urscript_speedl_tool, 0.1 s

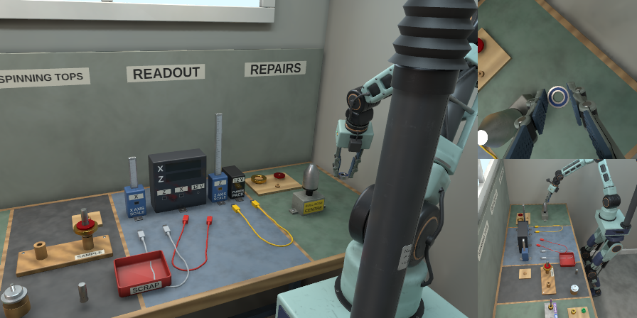R 352 481 1109, 4 92 38, 99 0 -11, 34. Base. Camera 621, 1 38 93, 100 -3 0

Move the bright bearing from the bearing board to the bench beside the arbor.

speedl(in_tool([-0.038, 0.038, 0.213, -0.05, -0.04, 0.13]), a=5)
rq_move(212)
set_base([0.000, 0.000, 0.00])
